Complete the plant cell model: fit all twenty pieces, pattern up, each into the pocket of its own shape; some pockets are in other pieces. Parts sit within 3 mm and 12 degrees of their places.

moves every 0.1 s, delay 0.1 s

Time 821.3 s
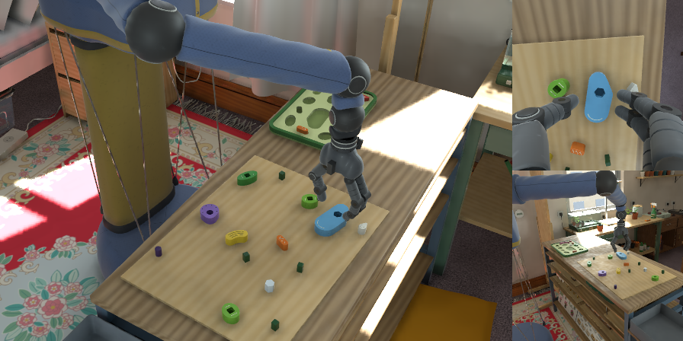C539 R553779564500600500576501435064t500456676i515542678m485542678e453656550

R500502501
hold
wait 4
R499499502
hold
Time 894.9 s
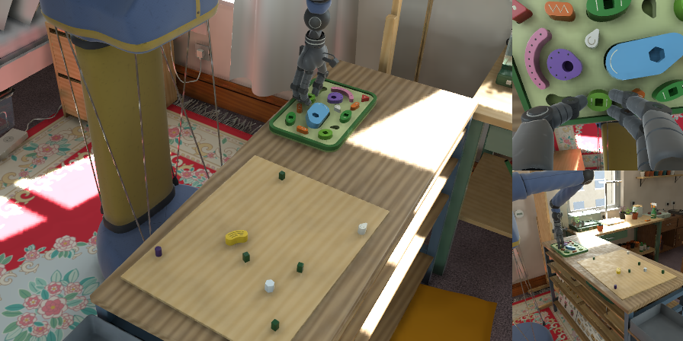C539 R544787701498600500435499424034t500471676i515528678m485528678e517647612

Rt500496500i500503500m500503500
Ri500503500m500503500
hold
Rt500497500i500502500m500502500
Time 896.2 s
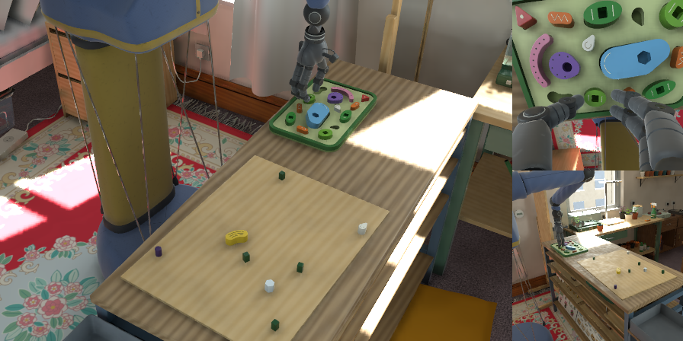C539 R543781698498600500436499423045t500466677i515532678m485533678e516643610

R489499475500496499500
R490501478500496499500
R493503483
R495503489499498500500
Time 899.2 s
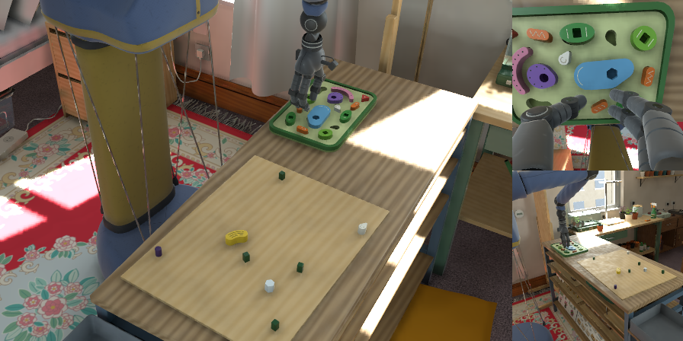C539 R541780684500600500441500419036t500470677i515529678m485529678e508639599

R486494462500512500500t500505499i500495499m500497499
R483497454500519500500t500501500i500499500m500498500e464491460
R480499447500526500500e457492456
R478500442500532500500
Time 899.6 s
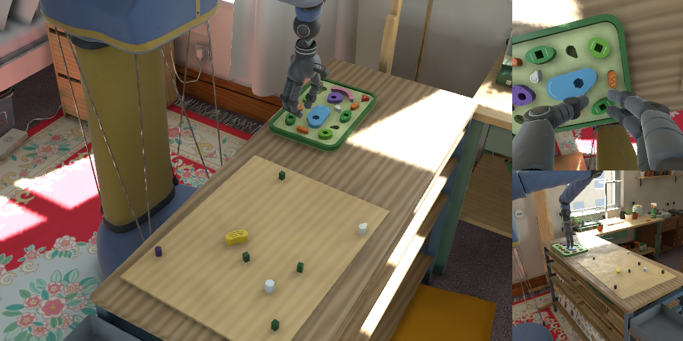C539 R535777666500600500425500434030t500474676i515525678m485527678e497637585

R475502438500535501500t500499500
R476501438499535501500t500499500e443499455
R477501437499535501500e442497460
R476500437499535500500e438495463
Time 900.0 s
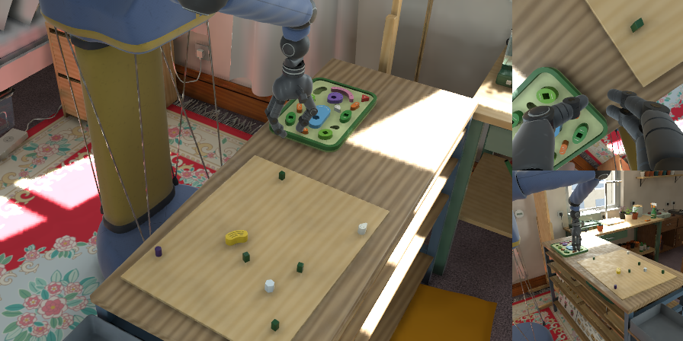C539 R526777639500600500402500480031t500472677i515526678m485526678e475638565

R475501437499536500500e435498465
R476500437499536500500e438499471
R476500436499535501500e439499475
R476500436500535501500e439500479
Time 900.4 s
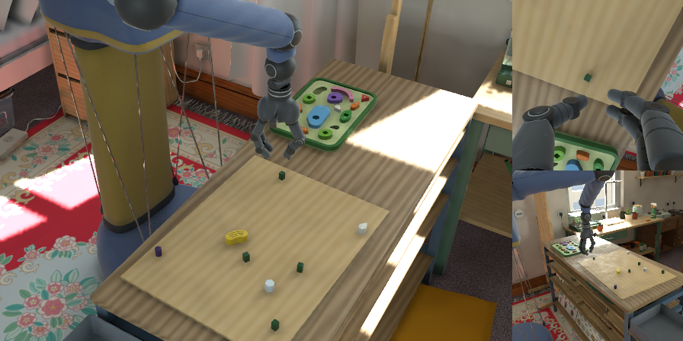C539 R516777611500600500405500532032t500472677i515526678m485526678e449639550

R476501436499535500500e438503481
R476500437499535500500e441502485
R477500439499534500500e447502489
R478500441499534500500e452503492
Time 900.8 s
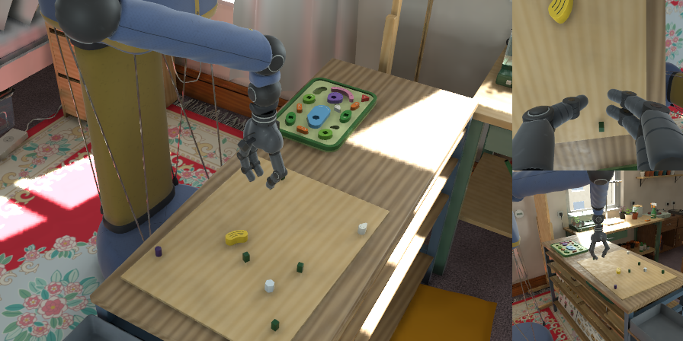C539 R506777583500600501434500575032t500472677i515526678m485526678e424641542

R479500446499531500500e456503494
R481500452499526500500e463503496
R483500457499520500500e470500498
R486501463499515501500
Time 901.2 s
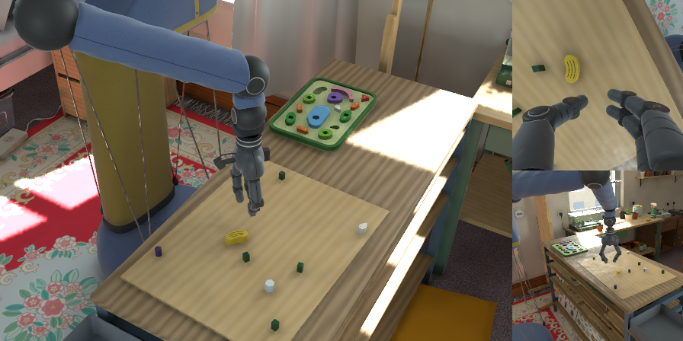C539 R498777560500600500472500596032t500472677i515526678m485526678e405644538

R489502471499509501500
R492503477499505500500
R494505485
R496506492
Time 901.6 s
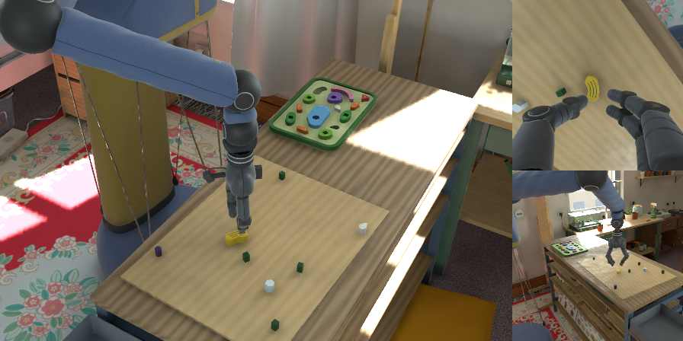C539 R494778547500600500484500599032t500472677i515526678m485526678e398645538

R498505498
hold
hold
hold
R500500501
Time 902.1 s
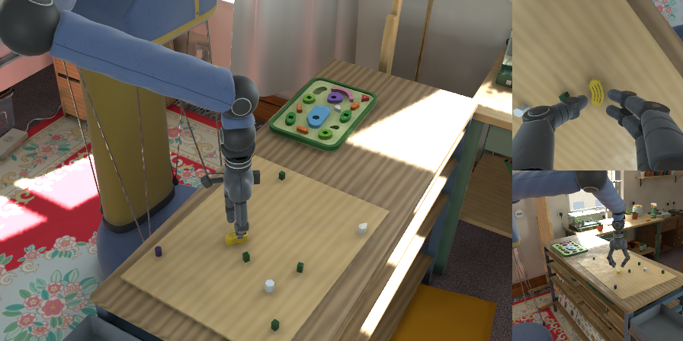C539 R493780546500600500484500599032t500472677i515526678m485526678e397646538

R500501501
R500506501
R501510501
R501513501
R500513501
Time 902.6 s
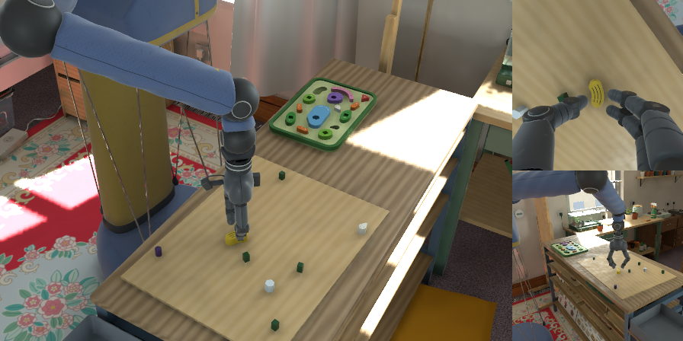C539 R493782546500600500484500599032t500472677i515526678m485526678e398647537

R499510502
R499506502e495506499
Re493509499
R499501501
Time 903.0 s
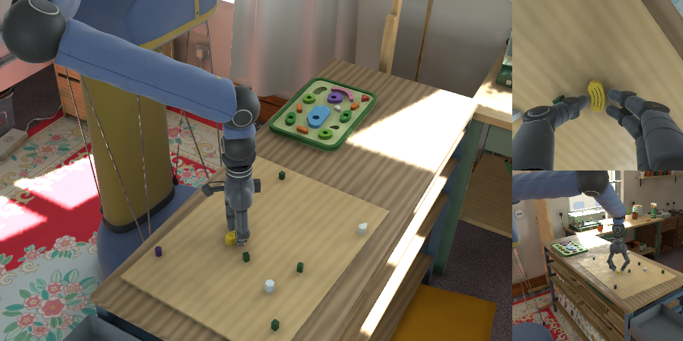C539 R493786546500600500484500599032t500472677i515526678m485526678e398650537

R500501501500499500500
hold
hold
hold
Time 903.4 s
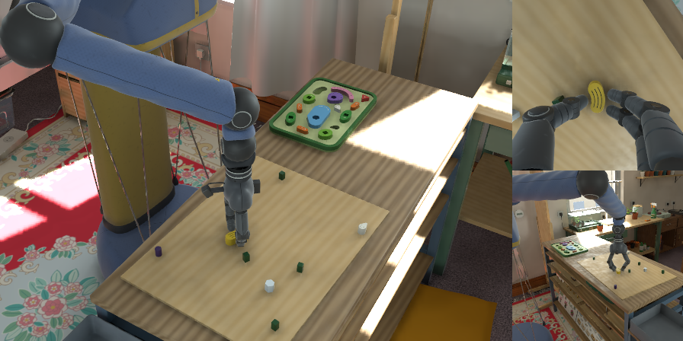C539 R493787546500600500483500599032t500472677i515526678m485526678e398652537

hold
hold
hold
R500499501
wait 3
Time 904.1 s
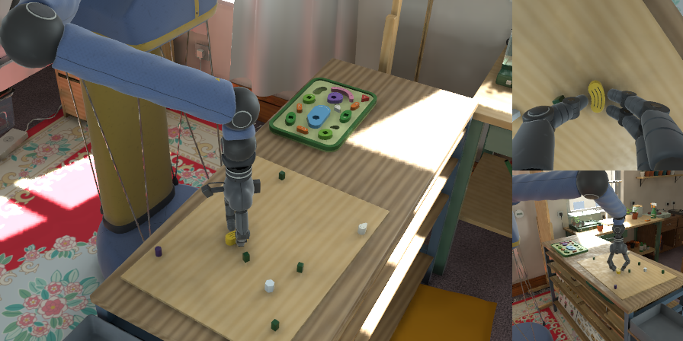C539 R493786546500600500483500599032t500472677i515526678m485526678e398652537

Rt500505500i500496500m500496500
hold
Rt500505500i500495500m500496500
Rt500505500i500495500m500496500
Rt500505500i500496500m500496500
Rt500505500i500495500m500496500
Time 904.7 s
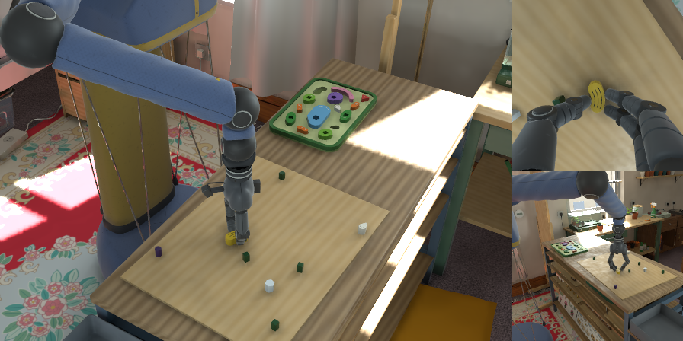C539 R493786546500600500483500599021t500478677i515521678m485522678e398652537

Rt500501500i500499500m500499500
Rt500504498i500497499m500498499
Rt500507497i500494498m500495498
Rt500510496i500493497m500494498
Rt500509497m500494498
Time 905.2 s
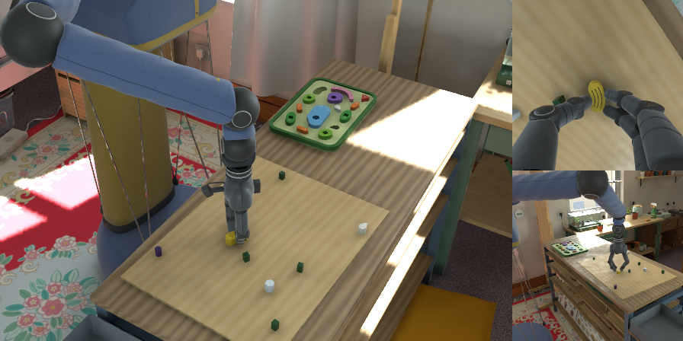C539 R493786546500600500483500599018t500480677i515520678m485520678e398652537

Ri500493498m500493498
hold
hold
R500492502
R500484503
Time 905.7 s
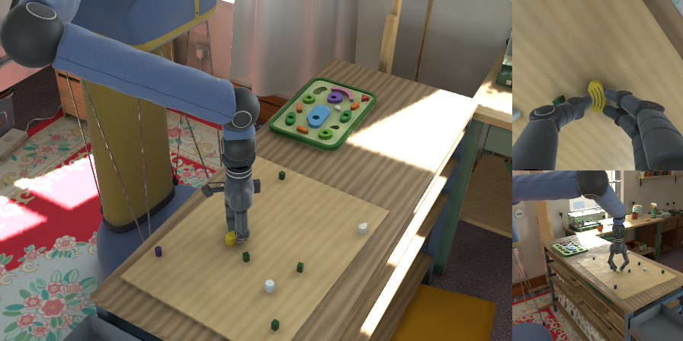C539 R493786546500600500483500599017t500480677i515520678m485520678e398652537

R503478510
R506479520
R512483532500499500500
R517490542500498500500
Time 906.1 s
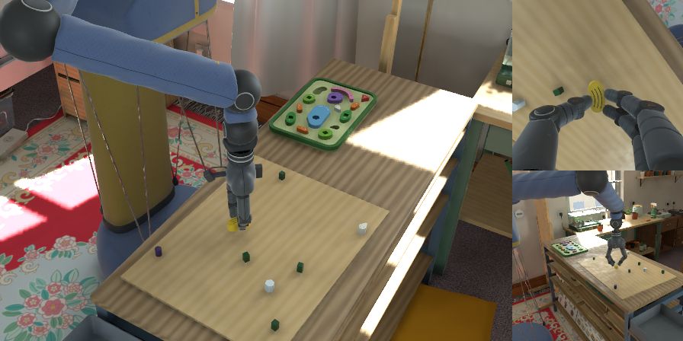C539 R495778551500600500483500599017t500480677i515520678m485520678e397649537

R520496552500497501500e530494502
R522499557500496501500e536494503
R524500562500495500500e541495505
R524500564501495500500e542497506
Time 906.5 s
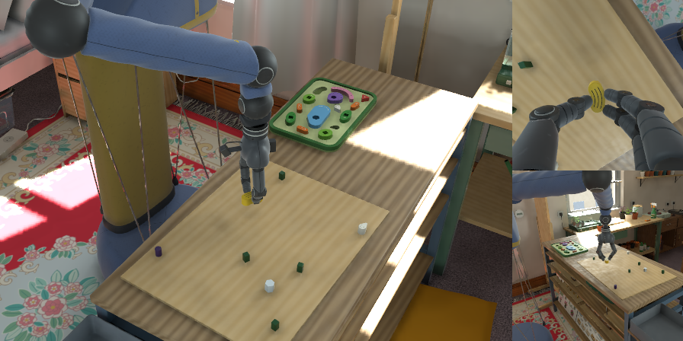C539 R503776574500600499478501598017t500480677i515520678m485520678e410647538

R523500565501495500500e546498509
R523501565501495500500e548497511
R524501565501495500500
R525500566501494500500
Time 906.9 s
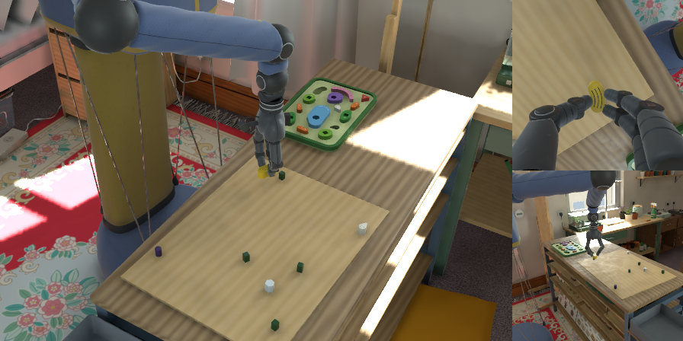C539 R513776601500600500471500596017t500480677i515520678m485520678e431647543

R524500565500494500500e554499520
R524500565500495500500e556498524
R524501565501495500500e555498528
R524501565501495500500e554499531
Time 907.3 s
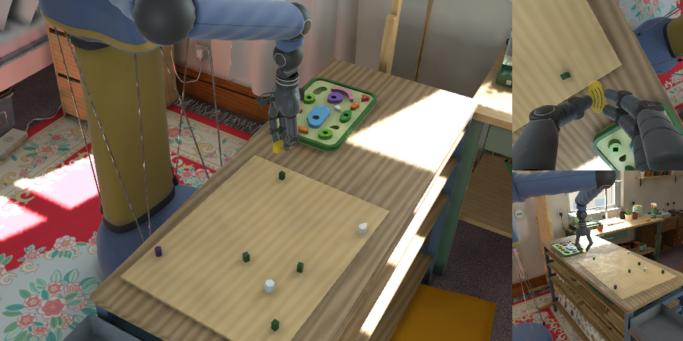C539 R523776629500600499463500593017t500480677i515520678m485520678e457648552

R524500564501495500500e551500532
R524499565501495500500e551500536
R524501566500495500500e552501541
R524501566500495500500e549501543
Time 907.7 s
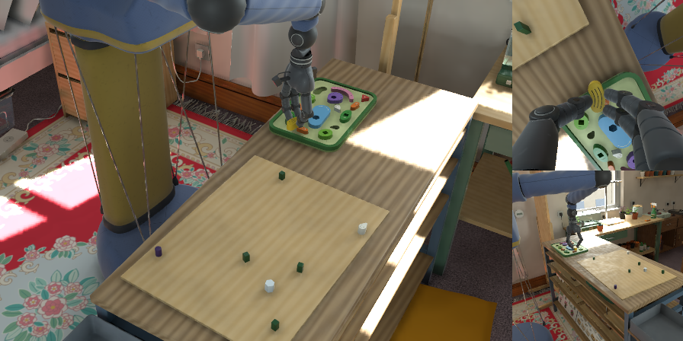C539 R533776656499600500456499590017t500480677i515520678m485520678e481650568

R524500565500495500500e546501545
R524500564501495499500e541501545
R523501562501495499500e537500544
R521502558501495500500e534497546
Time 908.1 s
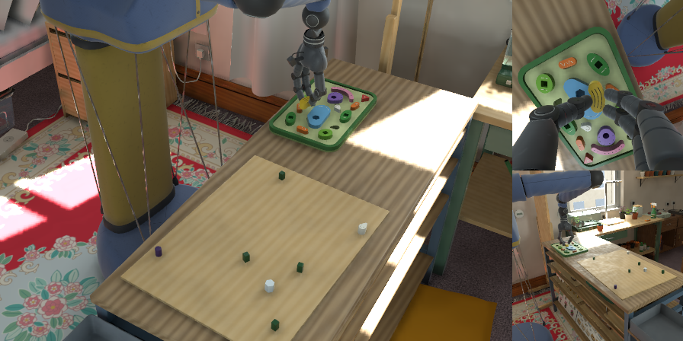C539 R543776683499600500450499587017t500480677i515520678m485520678e503652589

R519500554500496500500e531478548
R517501547500497499500e525479544
R515501541e519490536
R513503534501499499500e514498528
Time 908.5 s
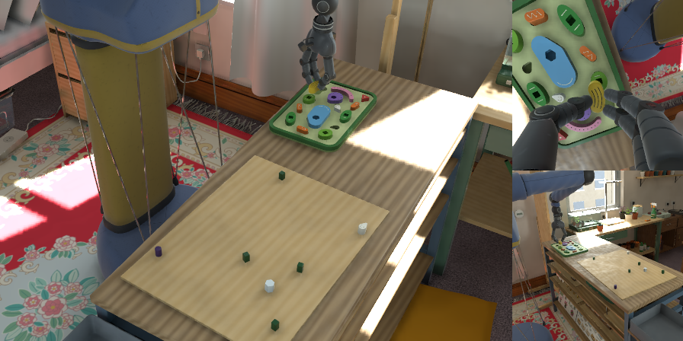C539 R551776705499600500445499584017t500480677i515520678m485520678e517648611

R510506528501499500500e511502522
R507508521500499500500
R504510513
R501510505
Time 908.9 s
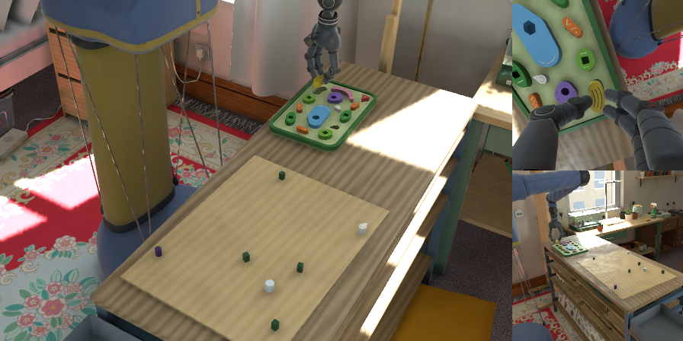C539 R555778716498600500444499583017t500480677i515520678m485520678e522650622

R500507501
hold
R499501500
hold
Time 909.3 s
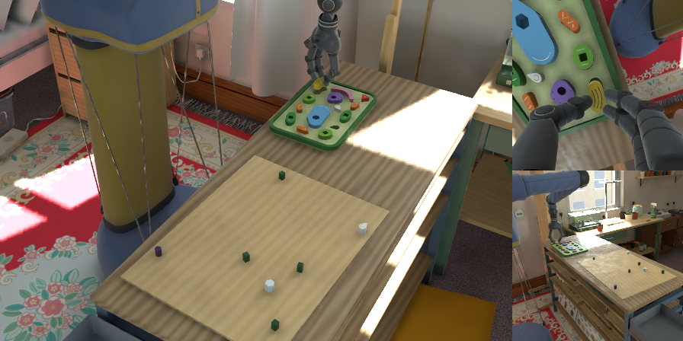C539 R555781717499600500444499583017t500480677i515520678m485520678e523652624

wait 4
R499502501i500492497m500494498
hold
hold
R500500500
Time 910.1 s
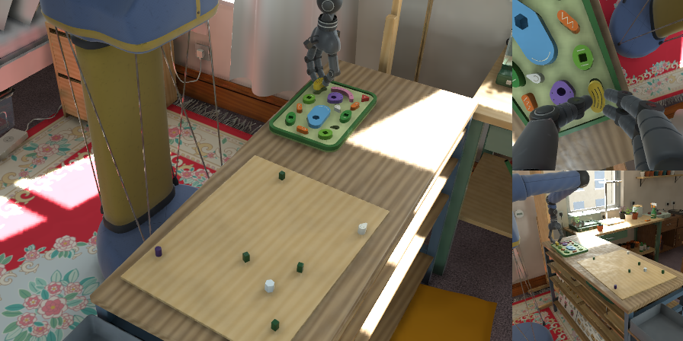C539 R555781717499600500444499583017t500480677i515519678m485520678e523652624

hold
hold
R499503501
R499506501
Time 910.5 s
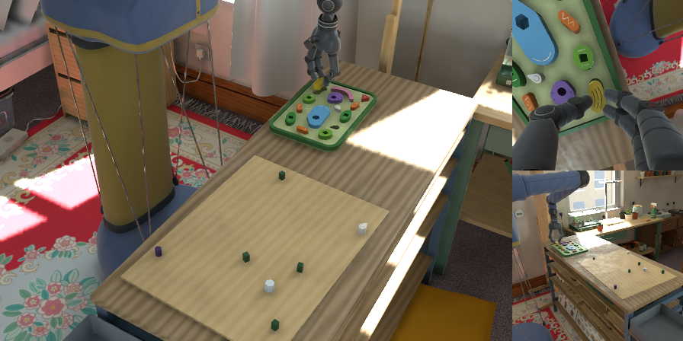C539 R555781716499600500444499583017t500480677i515519678m485520678e523652623

R500507501
R500506500
R499506500
R499507500
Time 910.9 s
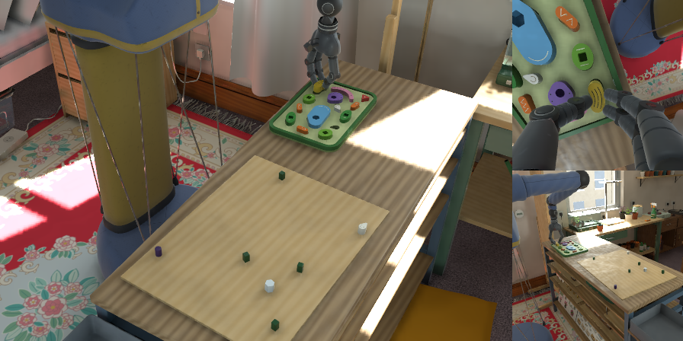C539 R555783716499600500444499583017t500480677i515519678m485520678e523654624

R499507501
R499506501
R499506501
R500505501
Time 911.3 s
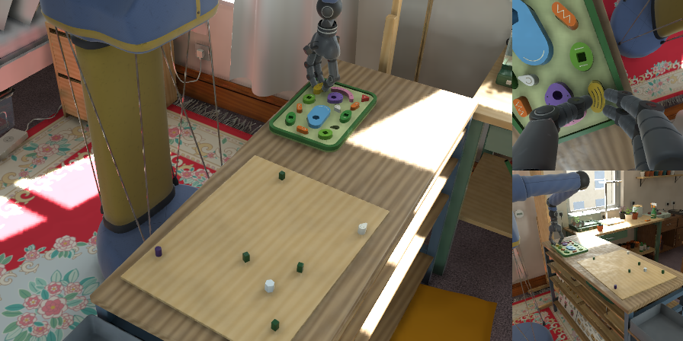C539 R555786716499600500444499583017t500480677i515519678m485520678e524656624

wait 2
R499502500
hold
Rt500504499i500496499m500497499
Rt500499500i500499500m500499500
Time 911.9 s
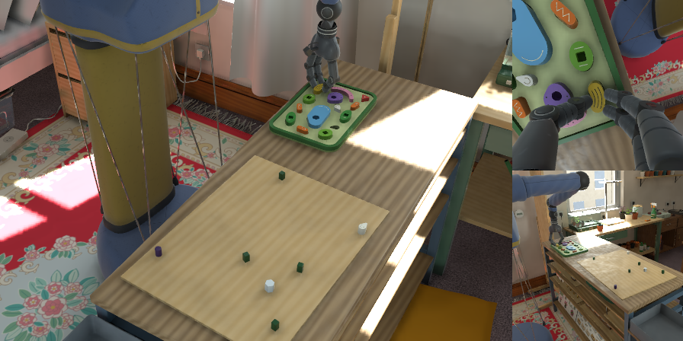C539 R555787716499600500444499583017t500480676i515520678m485520678e524656624

Rt500498500i500501500m500501500
Rt500497500i500503500m500503500
Rt500496500i500503500m500504500
Rm500503500
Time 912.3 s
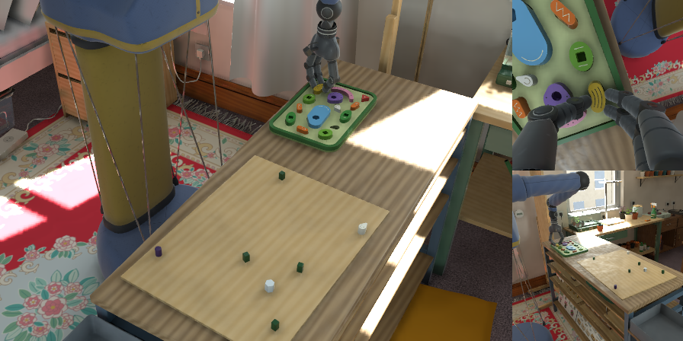C539 R555787716499600500444499583021t500478676i515522678m485522678e524656624

Ri500502500
Rt500497501i500502500
R500501501i500502500
R500500501m500501500
R499496501m500499500
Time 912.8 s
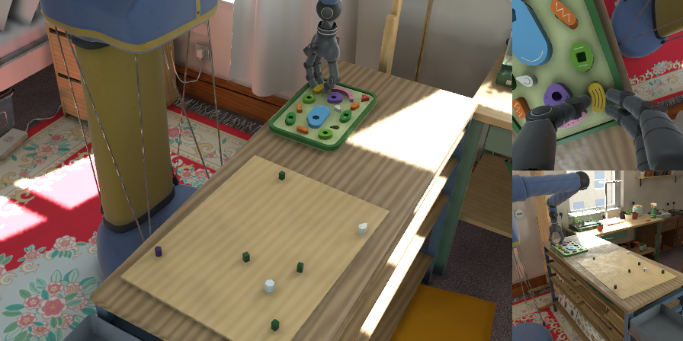C539 R555787716499600500444499583025t500476676i515524678m485524678e524657624

R499488500i500499500
R500482493m500499500
R501481482
R502485469500498500500
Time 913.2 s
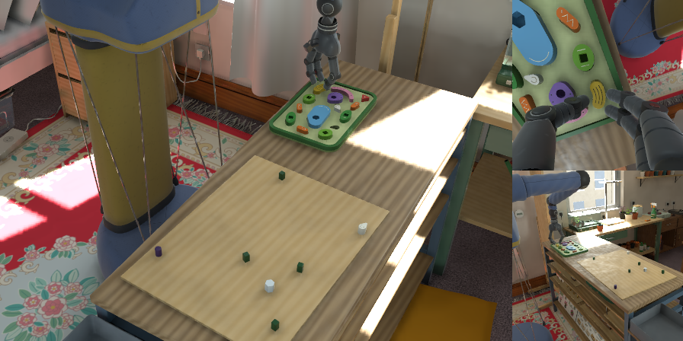C539 R555782715499600500444499583027t500474677i515524678m485524678e523653622

R503491457500497500500e481479467
R503497447500495500500
R504499439500493500500
R504500434499492500500i500501500
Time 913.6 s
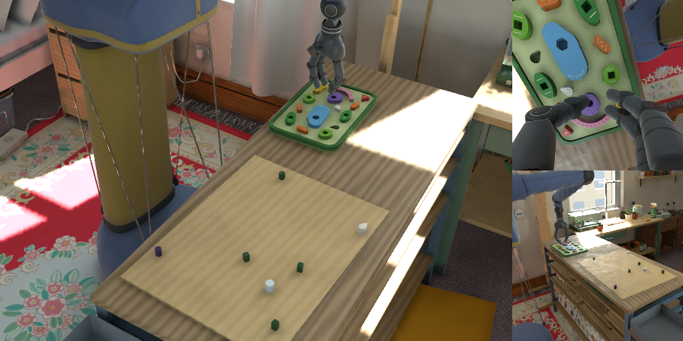C539 R557777698499600500440499580027t500474677i515523678m485524678e516647609

R505500432499491500500
R505500431500491500500e467484460
R505501430500491500500e467484463
R505500430499491500500e468485467
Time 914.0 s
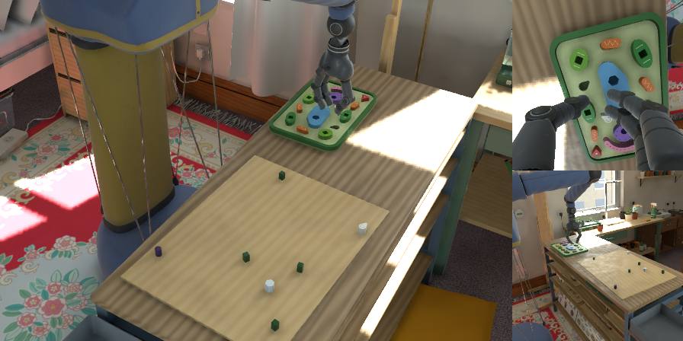C539 R559777668499600500430499572027t500474677i515524678m485524678e503643591

R506500430499491499500e468488469
R505500430500491499500e469489472
R504500430500491500500e471488476
R505500431499491500500
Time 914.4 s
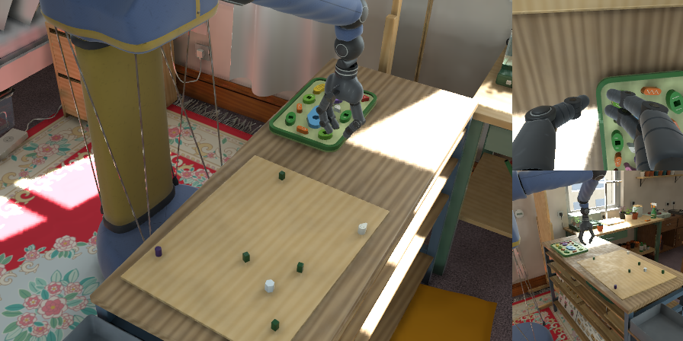C539 R562777638500600500421499562027t500474677i515524678m485524678e490639577

R505500431499491500500
R506500431499491499500
R505500431499492499500e481492487
R505500432499492500500e482502486
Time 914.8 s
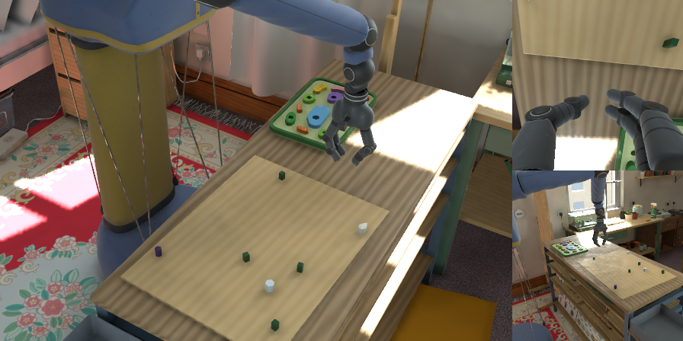C539 R565778608499600500414499550027t500474677i515524678m485524678e480637569

R505499434499492500500e482510485
R503501438499492500500e486507489
R504500445499493499500e490507492
R504499452499494499500e493512493
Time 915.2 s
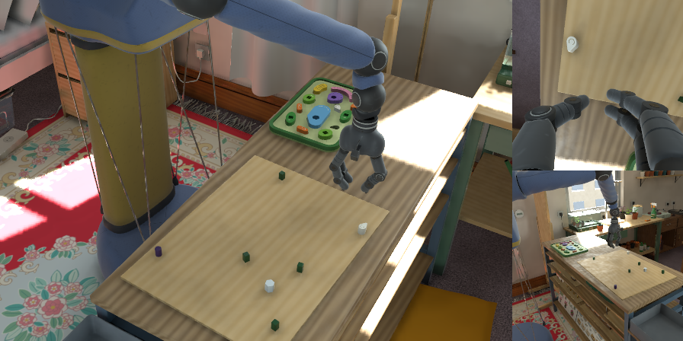C539 R567778579499600500408499540027t500474677i515524678m485524678e473640563

R503500458499496500500
R502501466499498500500
R502502472499499499500
R502504480499499499500
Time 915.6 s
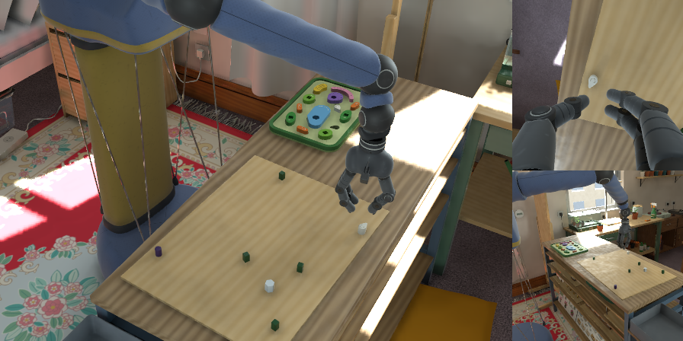C539 R569778560499600501406499534027t500474677i515524678m485524678e471644561

R501506488
R500506495
hold
R500501502
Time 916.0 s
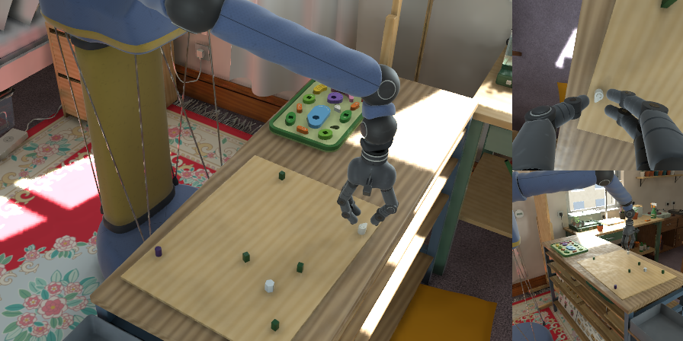C539 R570780553500600500405500533027t500474677i515524678m485524678e471646561

hold
hold
hold
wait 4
R500505502500501500500t500501500i500499500
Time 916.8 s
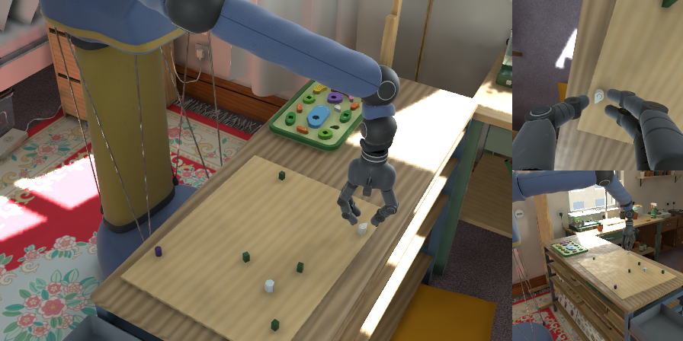C539 R570780554500600500406500533027t500474677i515524678m485524678e471646561

R500510502500502501500
R499514502
R500514501499501500500i500499500
R500510501
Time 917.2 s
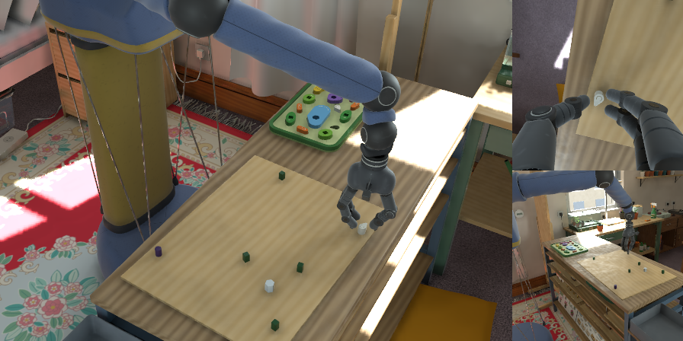C539 R570785554499600500406499534026t500475677i515524678m485524678e473648562

R500506501
hold
R499501501
hold
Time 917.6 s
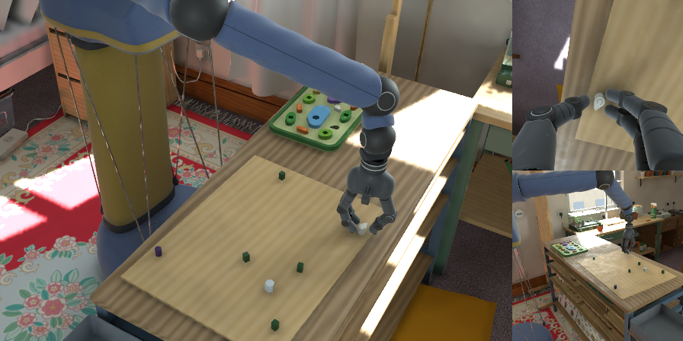C539 R570787554499600499406500535026t500475677i515523678m485524678e473650562

hold
Rt500505500i500496500m500496500
Rt500506500i500495500m500495500
Rt500506500i500495500m500495500
Rt500506500i500495500m500495500
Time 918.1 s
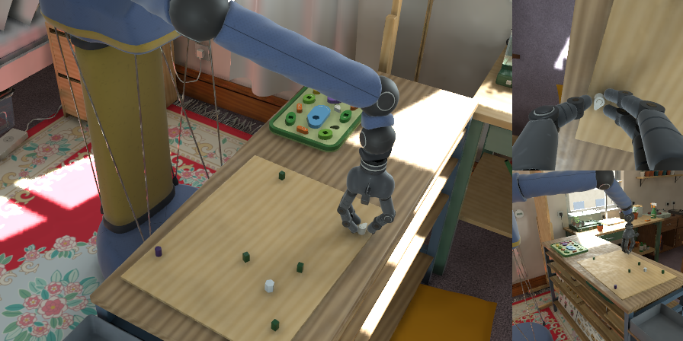C539 R570787554499600499406500535018t500480677i515520678m485520678e473650562

Rt500506500i500495500m500495500
Rt500506500i500495500m500495500
Rt500506500i500495500m500495500
Rt500502500i500499500m500499500
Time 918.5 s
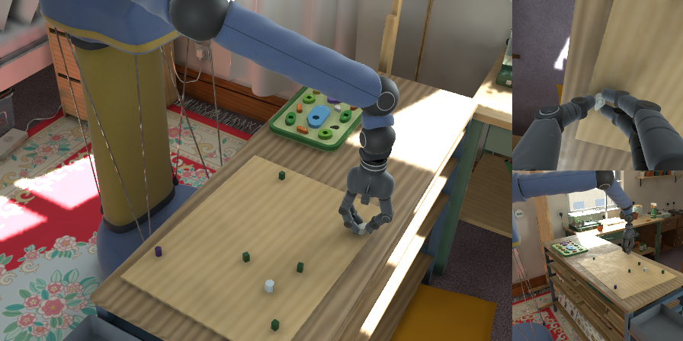C539 R570787554499600499406500535007t500485678i515515679m485515678e473650562

Rt500505497i500496498m500497498
Rt500508496i500494497m500495498
Rt500510495i500492496m500493497
Ri500493497
hold
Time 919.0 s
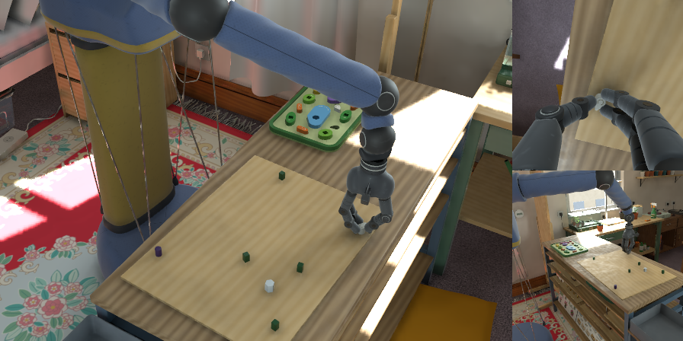C539 R570787554499600499406500535005t500487677i515514678m485515678e473650562

Ri500494498
Rm500493497
R500499501
R500493501
R500485503
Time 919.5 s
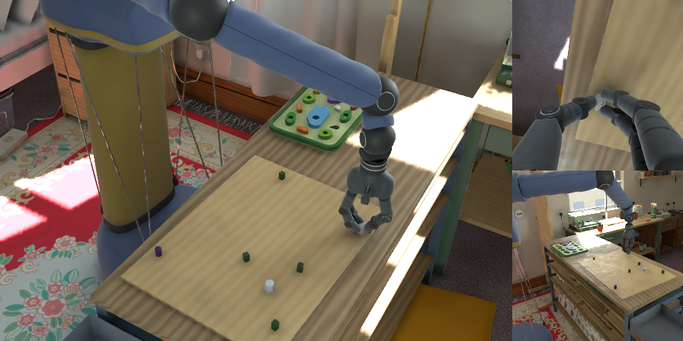C539 R570787554499600499406500535005t500487676i515514678m485515678e473650562

R499479510500498500500
R499478519500494500500
R498483531500487500500
R498489542500479501500
